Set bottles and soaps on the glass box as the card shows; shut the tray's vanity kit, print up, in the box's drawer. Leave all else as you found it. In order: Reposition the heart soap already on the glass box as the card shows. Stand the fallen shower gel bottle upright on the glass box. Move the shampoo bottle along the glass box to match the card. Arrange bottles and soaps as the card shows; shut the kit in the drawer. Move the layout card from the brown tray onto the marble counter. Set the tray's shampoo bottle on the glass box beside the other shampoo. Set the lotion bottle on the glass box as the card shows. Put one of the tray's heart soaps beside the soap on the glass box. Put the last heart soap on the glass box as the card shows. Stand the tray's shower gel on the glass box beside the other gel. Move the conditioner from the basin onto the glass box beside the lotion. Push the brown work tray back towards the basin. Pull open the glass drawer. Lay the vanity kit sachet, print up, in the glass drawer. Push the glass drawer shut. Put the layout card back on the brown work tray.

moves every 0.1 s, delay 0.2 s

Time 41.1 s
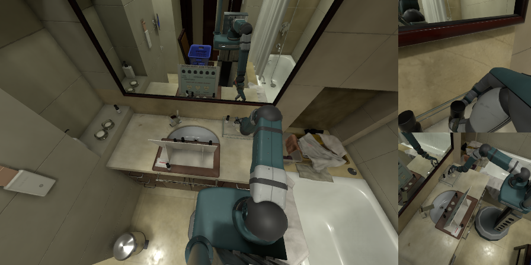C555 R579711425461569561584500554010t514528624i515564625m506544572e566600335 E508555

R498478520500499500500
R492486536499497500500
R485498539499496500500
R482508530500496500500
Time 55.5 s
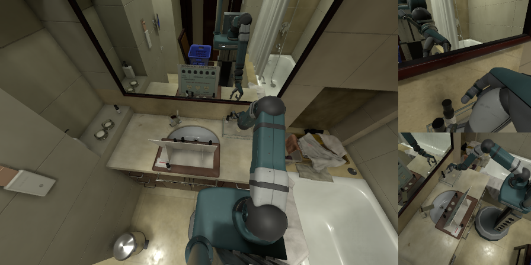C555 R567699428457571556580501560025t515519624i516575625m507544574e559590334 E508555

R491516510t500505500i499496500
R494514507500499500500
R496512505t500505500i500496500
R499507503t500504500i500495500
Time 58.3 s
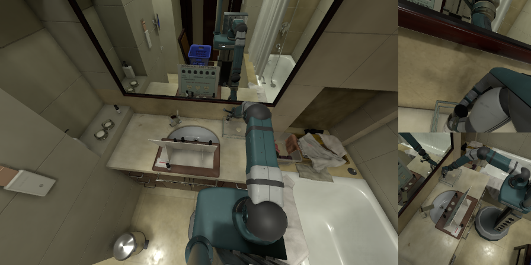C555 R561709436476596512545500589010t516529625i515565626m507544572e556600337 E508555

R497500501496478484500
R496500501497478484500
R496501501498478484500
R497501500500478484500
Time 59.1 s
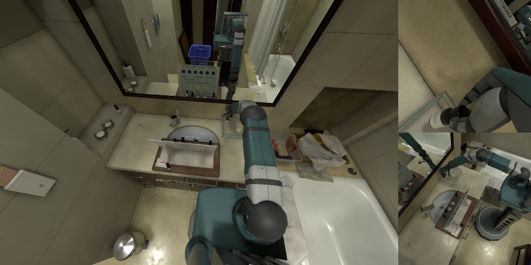C555 R560709436522597505478499598010t515529625i515565626m507544572e553601338 E508555

R498502498507481483500
R498502497508483484500
R498502497508485485500
R498502498507488488500
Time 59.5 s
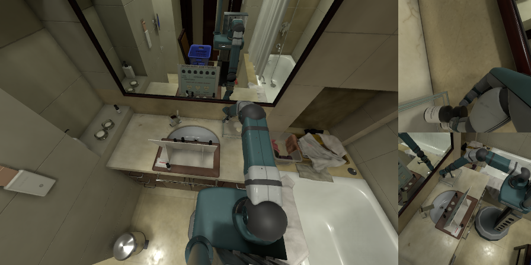C555 R559709436540589521454499589010t515529624i515565626m507544572e551599337 E508555

R499501499505492491500t499501500
Rt500501500i500499500
R500501500501499499500t500499500i500501500
Rt500497500i500504500
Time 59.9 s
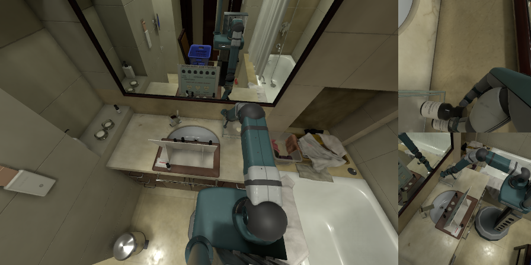C555 R559709435549580535441500581010t515529625i515565626m507544572e550599337 E508555

Rt500495500i500506500
Rt500490500i500510500m500500501
Rt500492500i500507500
Rm500500502
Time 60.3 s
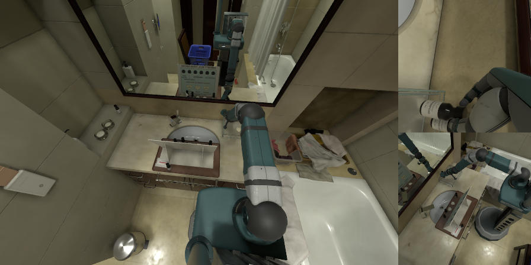C555 R559710435549579536441500581016t515525625i515569626m507544572e550599337 E508555

hold
hold
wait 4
R500499500498502502500
R501498501496505505500
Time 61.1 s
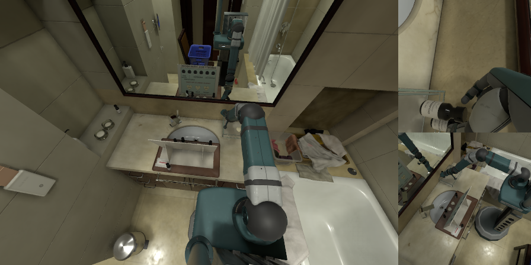C555 R559710435549579536441500581025t515519625i515575626m507544574e550599337 E508555

R502498502495509509500
R502498503493512512500
R502498503492515514500
R502497503493517516500
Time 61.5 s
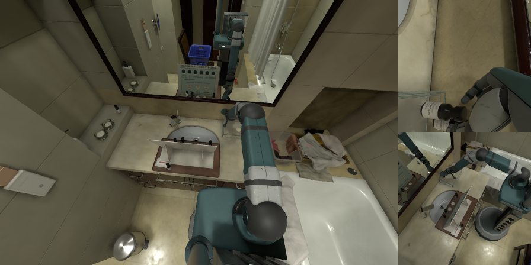C555 R559709436544586527448500586025t515519625i515575626m507544574e551599337 E508555

R502498502494518516500
R503498502495519515500
R503499502496519515500
R503498502497520515500
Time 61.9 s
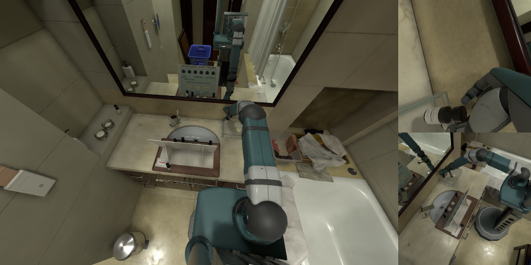C555 R560709436527596509471500596025t515519625i515575626m507544574e552601338 E508555

R503499502499520515500
R503499501500520514500
R503499500501520514500
R503499500502520514500
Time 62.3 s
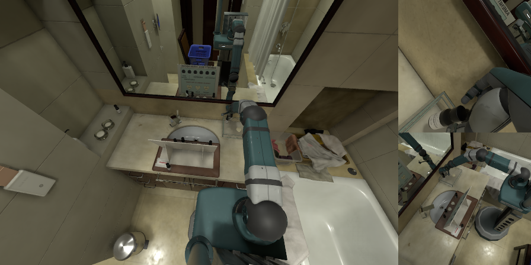C555 R560709437507600500500500600025t515519625i515575626m507544574e554602338 E508555

R503500500503519513500
R503500499503516512500t500507500i500493500
R502500500502512509500
R502500500502508506500t500507500i500493500
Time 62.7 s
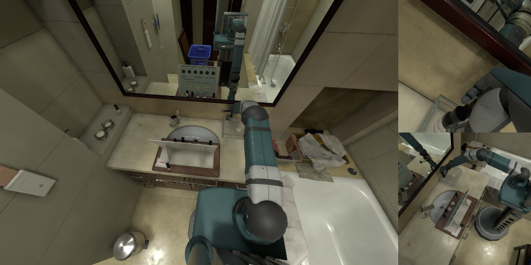C555 R560708437487599504528500596025t515519625i515575626m507544574e555601337 E508555

R501500500501504503500t500506500i500492500
Rt500505500i500493500
Rt500505500i500492500
Rt500501499i500496499
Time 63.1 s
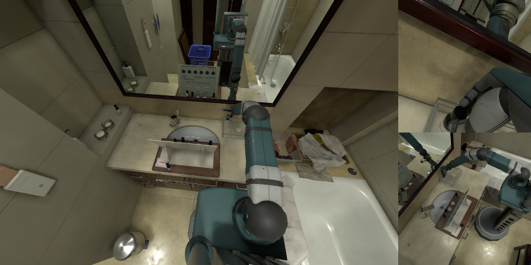C555 R561708437480598508538500592012t515527625i515566626m507544574e556601337 E508555

Rt501502499i501496499m499500499
hold
Rm500500498
R500499500500498498500
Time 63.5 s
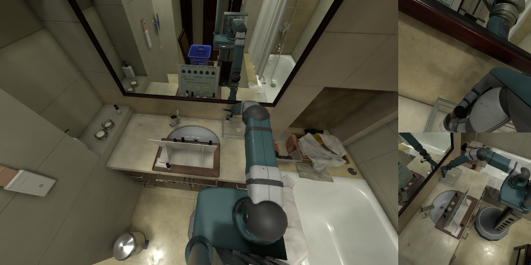C555 R561708437480598508538500592011t515527625i515563626m506544574e556601337 E508555

R499500500499494496500
R498500500498489492500
R498501501497485489500
R497501501497482487500
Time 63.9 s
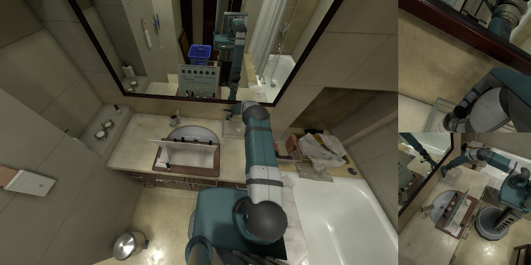C555 R561708437484599506533500595011t516527625i516563626m507544572e555601337 E508555

R497501501497480486500
R497501500499479485500
R497501499500479485500
R497501499501479484500
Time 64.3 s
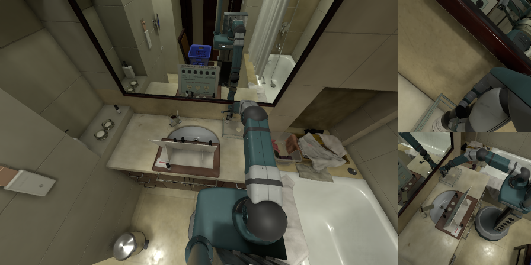C555 R560708437503600500506500600010t516527625i516563626m507544572e554603338 E508555

R497502499502479484500
R497502498504479484500
R497502497505480484500
R497502498507481483500
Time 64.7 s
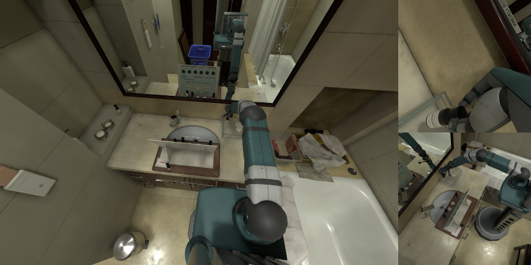C555 R560709437525597507475500597010t516527624i516563626m507544572e552601338 E508555

R497502498508482483500
R498503497509483483500
R498504496510485484500
R499503497510488486500
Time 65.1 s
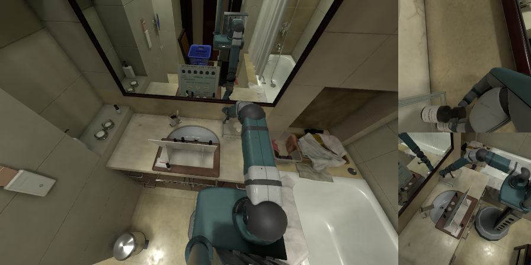C555 R559709437544586526449500586010t516527624i516563626m507544572e551599337 E508555

R499502498508491489500
R498499498505495493500
R498494497502498497500
R504486494501500499500
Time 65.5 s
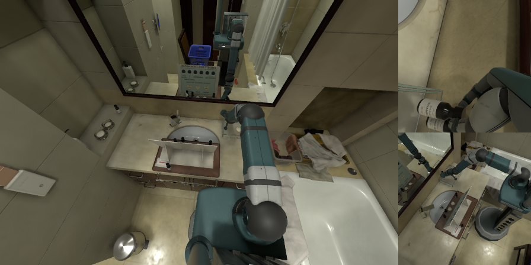C555 R559709436553572544435500576010t516527624i516563626m507544572e550599338 E508555

R513481489500502500500
R529485488500505500500
R544492491500507500500
R552495495500508500500
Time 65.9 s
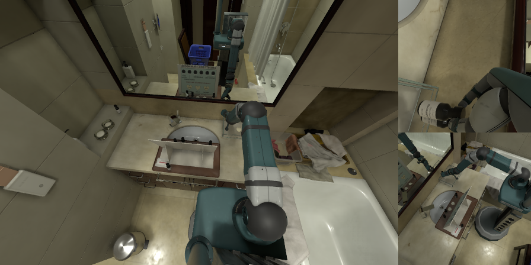C555 R562703433554571545436500577010t516527624i516563626m507544572e552592336 E508555

R553494499500508500500
R545499506500507500500
R535508513500505500500
R521513516500503500500
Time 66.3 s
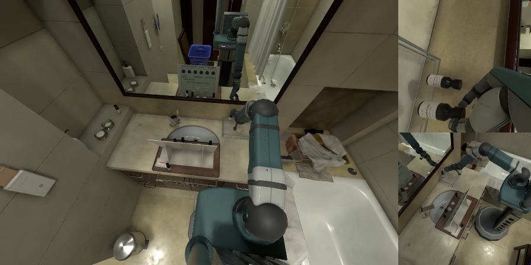C555 R583701431559571539445500584010t516527624i516563626m507544572e561593335 E508555

R511514515
R503509509
hold
Rt499502500
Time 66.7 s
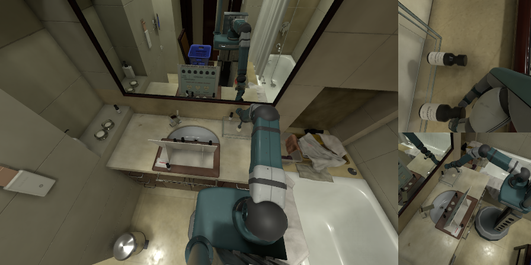C555 R591706437561571536449500586010t516527624i516563626m507544572e564602336 E508555

hold
hold
R500500501
R500500502499501502500
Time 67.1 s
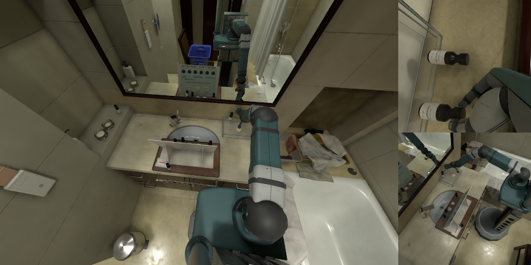C555 R591707438561571536448500586011t515527625i516562626m507544572e564602336 E508555

R499500504497503505500
R498501507496505508500
R498501508495506509500
R498502507496505508500
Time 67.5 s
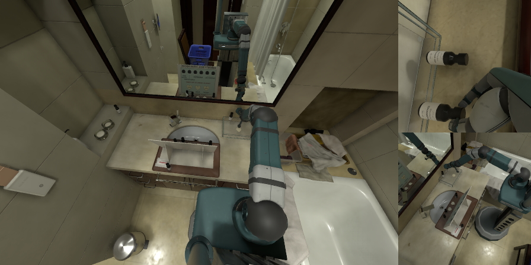C555 R591707439558575533451500587011t515527625i516562626m507544572e564604336 E508555

R499504505497504506500
R502505503
R504504502500501501500i500498499
R503503500t500501500i500499500
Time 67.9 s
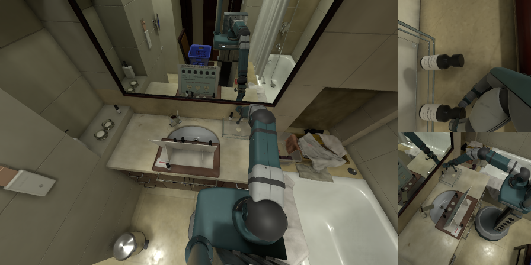C555 R590709441552582524457500590011t515527625i516562626m507544572e564608337 E508555

R502502499500500500500t500499500i500501500
Rt501497500i500504500
Rt501494500i500505500
Rt501492500i500511500m500500501
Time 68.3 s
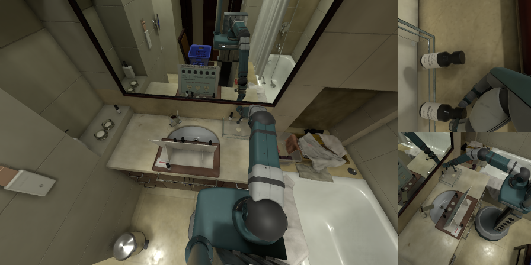C555 R591710441552582524458500591012t514526625i516563626m507544572e564609337 E508555

Rt500496500i500508500
Rt500499499m500500502
Ri500501499
Rt500501500
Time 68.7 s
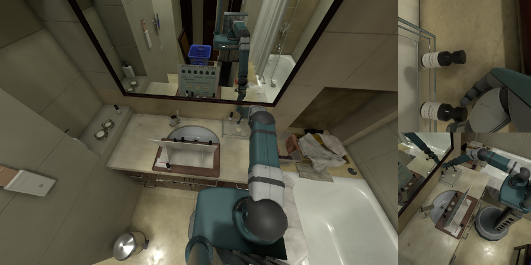C555 R591710441552582524458500591023t515520625i516573626m507544574e564609337 E508555

Rt500501500
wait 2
R494494497
R487488493500499500500
R478482487500498500500
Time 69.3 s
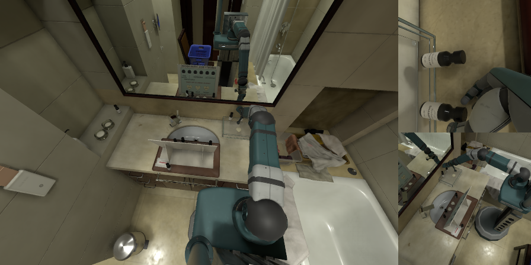C556 R590708440552582524457500590022t515521624i516573625m507544574e564607337 E508555

R471479480500497501500
R467477473500497501500
R464478468500497502500
R463479465499497502500
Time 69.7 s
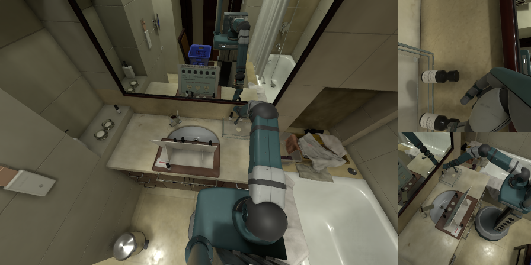C555 R579701433550582527454499589022t515521624i516573625m507544574e559592335 E508555

R463480465499497502500t500498500i500502500
R463481465499497503500
R462481465499496503500t500498500
R462480465499496502500
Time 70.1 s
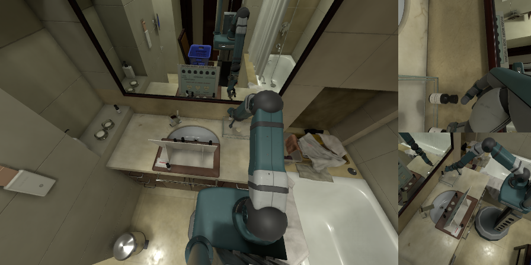C555 R563692418546584529450498586023t515520624i516574625m507544574e552575328 E508555

R462480465500495502500
R462480465500495502500
R462480466499495503500
R462480466499495503500
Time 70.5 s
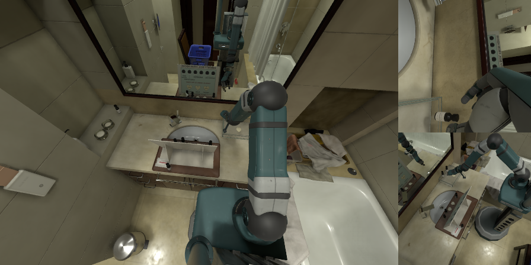C555 R547683403541585532444496583024t515519624i516575625m507544574e545562320 E508555

R462480465499494502500
R462480465499493502500
R462480465499493502500
R462480465499493503500
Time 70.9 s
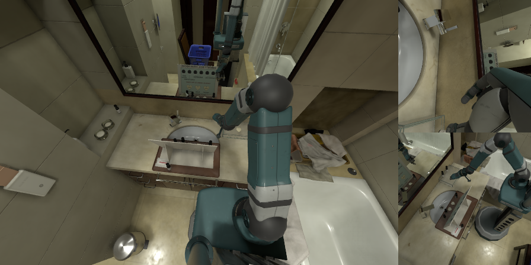C555 R532675389536587535437495577025t515519624i516575625m507544574e539551309 E508555

R461480466499493503500
R461480466498492502500
R462480465498491502500
R461480465499491502500
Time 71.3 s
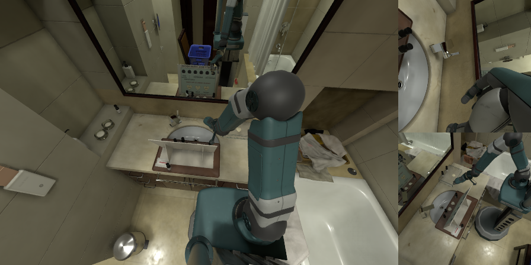C555 R516666374529588537429493570025t515519624i516575625m507544574e535543296 E508555

R460480465499491503500
R460481465498491503500
R460482465498491503500
R459483465497491503500
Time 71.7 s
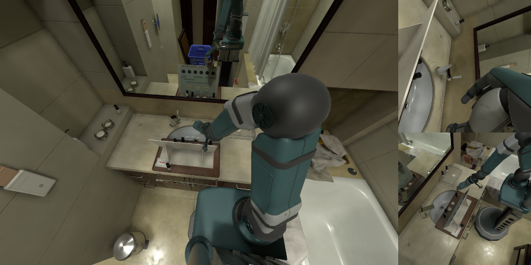C555 R498657358520590539420492559025t515519624i516575625m507544574e533536282 E508555

R458485465497491504500
R457487465496491504500
R456489465496492505500
R455492466494493506500
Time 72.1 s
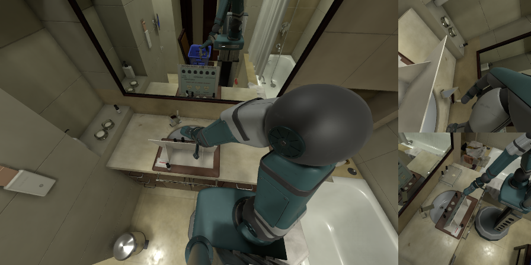C555 R481651344510592538413490549025t515519624i516575625m507544574e533533272 E508555

R454497466493495507500
R453505469491498508500
R454514473488502509500
R459527481486507510500
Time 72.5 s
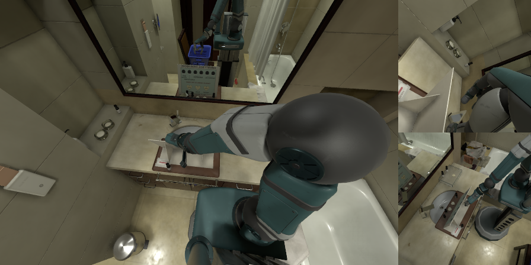C555 R463652330499596528412486546025t515519624i516575625m507544574e530533269 E508555

R465538489484512511500
R474546498484516511500
R483551506484519511500
R492553513486520510500
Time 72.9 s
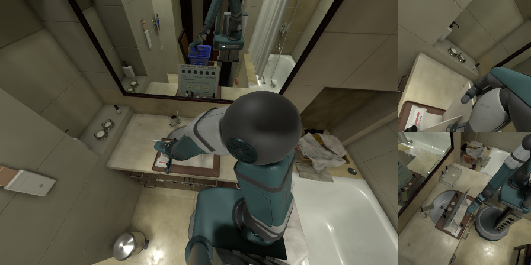C555 R450668326488599507425486565025t515519624i516575625m507544574e515541279 E508555

R499553517487520509500
R503552520488520508500
R506551521489520508500
R508548521491518508500
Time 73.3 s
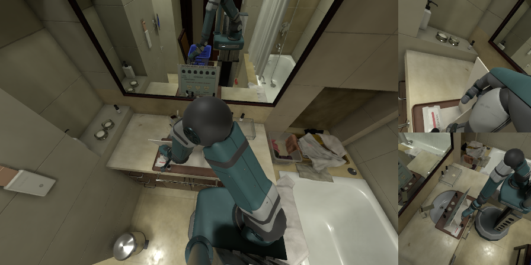C555 R448688332477597494446492584025t515519624i516575625m507544574e500556294 E508555

R509543520492516507500
R508532516494513505500
R506522511496509503500
R504511506498504502500
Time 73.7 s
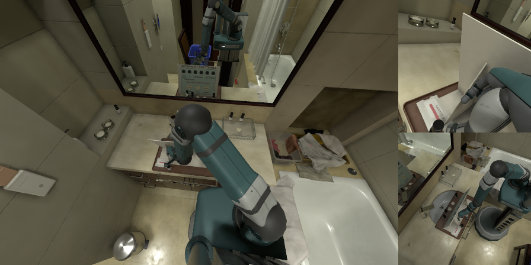C556 R451705339465593489467499594025t515519624i516575625m507544574e495572306 E508555

hold
R501500501500500500500
hold
hold
R500500500502497499500
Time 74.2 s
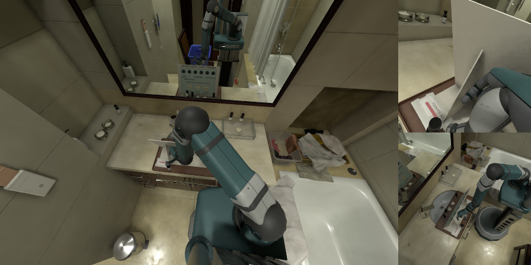C555 R451708341463592489471500596025t515519624i516575625m507544574e494575308 E508555

R499501500504494497500
R497502498507490495500
R496503496510486493500
R495503495512483492500
